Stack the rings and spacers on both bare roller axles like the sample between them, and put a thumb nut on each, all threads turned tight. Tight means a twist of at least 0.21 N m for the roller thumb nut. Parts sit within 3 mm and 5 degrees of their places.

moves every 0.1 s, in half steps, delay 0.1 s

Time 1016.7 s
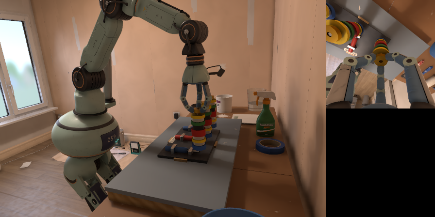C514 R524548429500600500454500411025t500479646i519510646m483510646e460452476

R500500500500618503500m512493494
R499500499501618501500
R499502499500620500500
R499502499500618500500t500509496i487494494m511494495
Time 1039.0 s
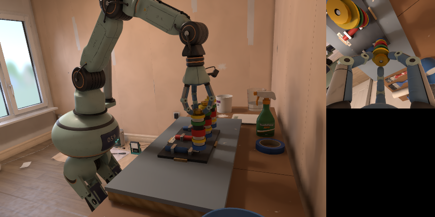C514 R524549429500600500524500403040t500472646i525514647m476514646e460453476

R500500500500390500500
R500500500500390500500
R500500500500390500500
R500500500500390500500
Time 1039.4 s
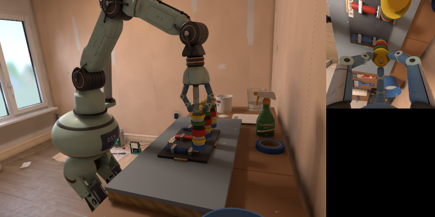C514 R524549429500600500582500443040t500472646i525514647m476514646e460453476

R500500500500390500500
R500500500500390500500
R500500500500392500500
R500500500500392500500
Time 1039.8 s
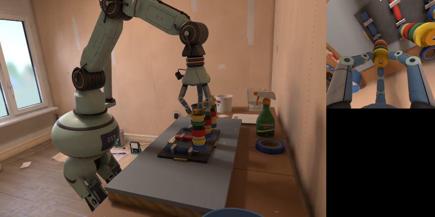C514 R524549429500600500595500532040t500472646i525514647m476514646e460453476

R500500500500390500500
R500500500500388500500
R500500500500390500500
R500500500500390500500t500505500i495497500m503498500
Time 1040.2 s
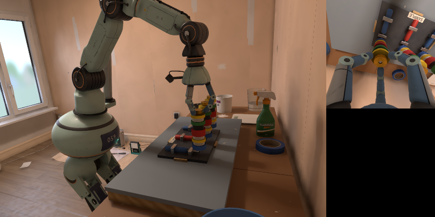C514 R524549429500600500541500591040t500472646i525514647m476514646e460453476

R500500500501390499500
R500500500501398499500t500505500i495497499m503498500
R500500500499434499500t500505500i495497499m503498500
Rt500505500i496497500m503498500
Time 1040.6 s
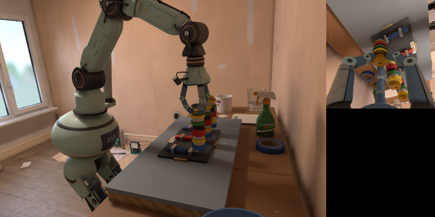C514 R524549429500600500473500596030t500478647i519511646m479512646e460453476

R500500500500496500500t500499500i501500500m503498500
Rt500499500m504498501
Rt500513495i486492493m513493494
R500500500500508500500t500521491i476487487m521488487
